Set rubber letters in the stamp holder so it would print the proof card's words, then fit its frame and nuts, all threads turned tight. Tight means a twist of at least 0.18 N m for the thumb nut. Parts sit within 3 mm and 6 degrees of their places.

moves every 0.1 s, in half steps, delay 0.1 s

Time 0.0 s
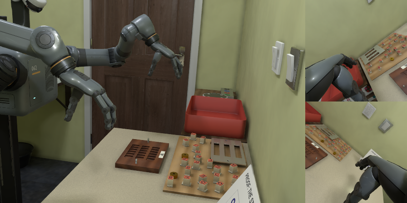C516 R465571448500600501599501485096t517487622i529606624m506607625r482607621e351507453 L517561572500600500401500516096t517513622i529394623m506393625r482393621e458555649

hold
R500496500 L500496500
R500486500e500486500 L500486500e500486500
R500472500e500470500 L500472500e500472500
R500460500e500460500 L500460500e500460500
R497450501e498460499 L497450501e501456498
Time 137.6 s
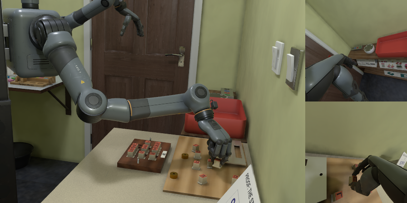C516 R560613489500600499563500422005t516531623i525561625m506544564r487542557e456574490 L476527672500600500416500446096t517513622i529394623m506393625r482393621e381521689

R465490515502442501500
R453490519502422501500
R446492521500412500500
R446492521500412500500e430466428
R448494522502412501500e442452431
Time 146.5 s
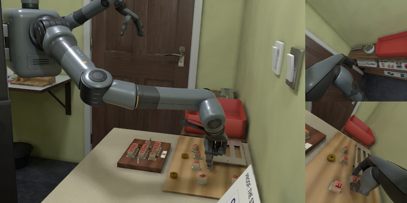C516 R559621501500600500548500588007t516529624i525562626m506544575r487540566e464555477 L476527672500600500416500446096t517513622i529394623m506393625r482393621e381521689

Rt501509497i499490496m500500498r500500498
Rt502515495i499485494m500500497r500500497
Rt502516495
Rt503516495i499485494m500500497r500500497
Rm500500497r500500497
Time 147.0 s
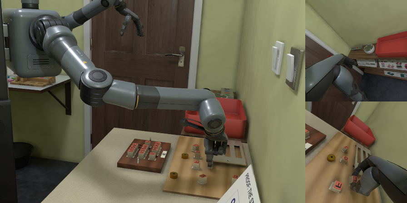C516 R559621501500600500548500588005t515531623i525560625m506544572r487541564e464555477 L476527672500600500416500446096t517513622i529394623m506393625r482393621e381521689

Rt504515496m500500497
Rm500500497r500500497
hold
Rm500500497r500501497
R500492500
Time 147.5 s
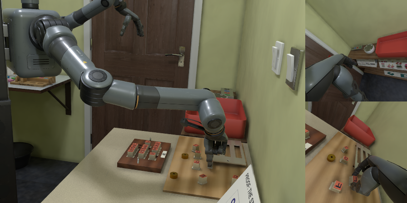C516 R559621501500600500548500588005t515531623i525560625m506544567r487541559e464555477 L476527672500600500416500446096t517513622i529394623m506393625r482393621e381521689

R500480500m500500497r500501498
R500466500
R496460501500502500500
R478466509500516500500
R457478519500534500500
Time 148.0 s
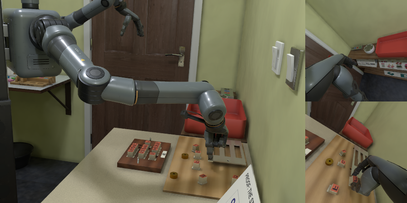C516 R557613502500600499552500585005t515531623i525560625m506544564r487542557e460552472 L476527672499600500416499446096t517513622i529394623m506393625r482393621e381521689

R431488533500554500500e406504443
R414490544500566500500e387540464
R404490549501576498500e380568491
R400490549501582498500e386574515
R399494551501584498500e400574537
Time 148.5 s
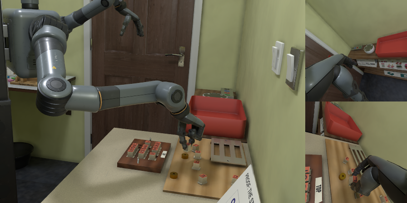C516 R534610512500600499592500538005t515531623i525560625m506544564r487542557e431563465 L476526672500600500416500446096t517513622i529394623m506393625r482393621e381521689

R394500554500588500500
R395502552500588500500
R397506551500586500500
R412510545500572500500
R437512533500552500500
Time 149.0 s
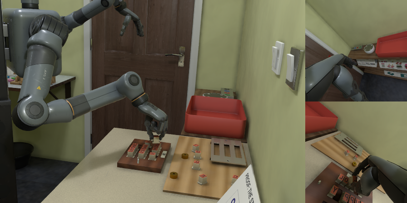C516 R506610525501600500593499462005t515531623i525560625m506544564r487542557e412581482 L476527672500600500416500446096t517513622i529394623m506393625r482393621e381521689

R464512519499530502500
R486508510499512504500
Rt505515495m500501499r500501499
hold
hold
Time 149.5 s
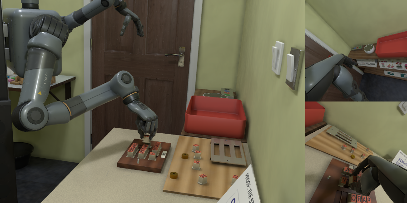C516 R502612528500600500586500450006t516531623i525560625m506545563r486543556e410583487 L476527672500600500416500446096t517513622i529394623m506393625r482393621e381521689

R501514496514506507500
R504528495526510511500
R504530495519508507500
R501524498e492498497
R500516500
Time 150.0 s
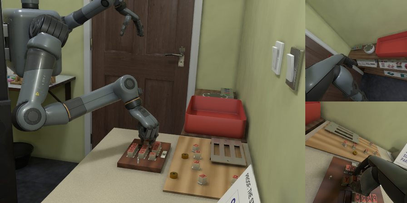C516 R502617528495599513583511446006t516531623i525560625m506545563r486543556e408584489 L476527672500600500416500446096t517513622i529394623m506393625r482393621e381521689

R500510500
R503506499498500499500
R503502497494500500500
R502502501487500495500
R498504506480500491500
